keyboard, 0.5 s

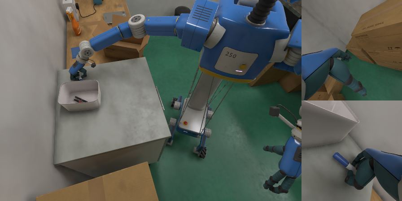R -426 835 655, 0 100 0, -89 0 -46, 4, tips 17 32 106, 19 60 107, 7 44 70. L 389 523 79, 0 100 0, 30 0 95, 96, tips 15 12 123, 21 -106 124, 4 -106 125. Base. Camera 1731, 3 86 51, 100 -4 0

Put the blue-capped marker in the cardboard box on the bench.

R> d1 r12 w1 x4 thumb 1 2 1 middle 0 0 -3
